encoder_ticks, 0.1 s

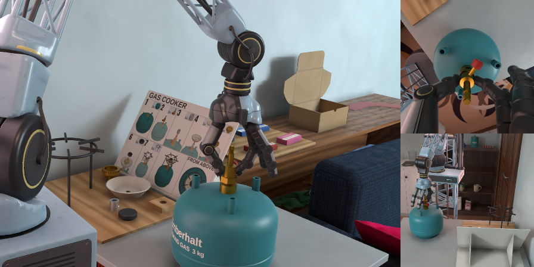R joints -42 29 -42 116 27 45 8, 626 87 992, 0 0 -100, 92 -39 0, 24, tips 0 -25 175, 30 97 176, 0 22 177, -30 95 177. Torso joints 502. Camera -215 -838 1454, 60 74 -30, 79 -61 7
1565,2374,1573,3363,2350,2563,2141,24,0,-25,175,30,97,176,0,22,177,-30,95,177,502

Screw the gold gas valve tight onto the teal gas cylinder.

1509,2400,1498,3361,2405,2586,2378,9,0,-11,170,30,96,176,0,2,170,-30,95,177,501
